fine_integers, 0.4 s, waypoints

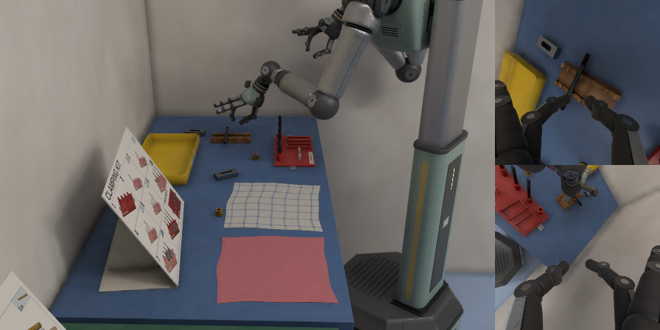R 429 6 1157, 50 33 -80, 86 -6 51, 24, tips 0 -22 145, 23 103 129, 0 20 147, -23 100 131. L 575 285 924, 47 28 -84, -41 -77 -49, 20, tips 0 20 145, 23 -102 130, 0 -18 146, -23 -103 129. Base. Camera -770 1794 1699, 59 -68 -43, -76 -65 -2
42885,614,115711,19875,20596,9229,2422,0,-2215,14484,2303,10262,12920,0,1977,14675,-2303,10037,13120,57545,28525,92419,-25603,7470,-5354,2020,0,1979,14475,2303,-10169,13007,0,-1811,14624,-2303,-10255,12906,0,0,0

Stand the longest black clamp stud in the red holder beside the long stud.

42877,600,115710,19883,20599,9247,2463,0,-2172,14528,2303,10271,12941,0,1930,14683,-2303,10374,12790,61000,29408,90926,-25779,10500,-46,2003,0,1924,14443,2303,-10347,12908,0,-1795,14686,-2303,-10274,12886,-1,5,-3
